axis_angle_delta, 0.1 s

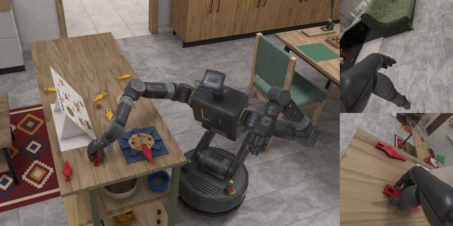R 742 -353 796, 1 0 -100, 56 -83 0, 11, tips 15 27 125, 15 63 127, 7 44 74, -10 40 66, -21 39 59. L 460 328 1082, 0 0 -100, -100 0 0, 96, tips 15 12 123, 21 -106 124, 4 -106 125, -13 -107 122, -28 -104 102. Base. Camera 1586 548 2103, -67 -39 -63, -54 84 5

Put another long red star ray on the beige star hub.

right position: 0.0 0.1 0.4; rotation: 0.50 0.87 0.04 0.2; gripper: 0.0; thumb: 0.3 2.5 -0.9; index: 0.5 -2.7 -1.2; middle: 0.0 0.0 -0.3; ring: 0.0 0.0 -0.3; little: 0.0 0.0 -0.3
left position: 0.0 0.0 0.0; thumb: 0.0 0.0 0.0; index: 0.0 0.0 0.0; middle: 0.0 0.0 0.0
base: 0.0 0.0 0.0
